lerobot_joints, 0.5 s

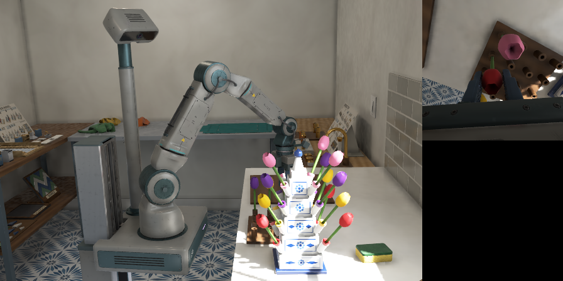R joints -31 26 6 105 -3 50 5, 453 290 1064, -1 0 -100, 56 -83 0, 32. Torso joints 609. Base. Camera 477 -1297 1608, -18 96 -23, 98 17 -4
{"j1.pos": -31.5, "j2.pos": 25.7, "j3.pos": 6.1, "j4.pos": 104.9, "j5.pos": -3.1, "j6.pos": 49.8, "j7.pos": 4.7, "grip.pos": 29, "t1.pos": 609.2, "forward.pos": 0.0, "left.pos": 0.0, "turn_left.pos": 0.0}

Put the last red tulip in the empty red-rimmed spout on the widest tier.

{"j1.pos": -31.4, "j2.pos": 25.5, "j3.pos": 6.2, "j4.pos": 105.0, "j5.pos": -3.0, "j6.pos": 49.6, "j7.pos": 4.6, "grip.pos": 24, "t1.pos": 609.2, "forward.pos": 0.0, "left.pos": 0.0, "turn_left.pos": 0.0}
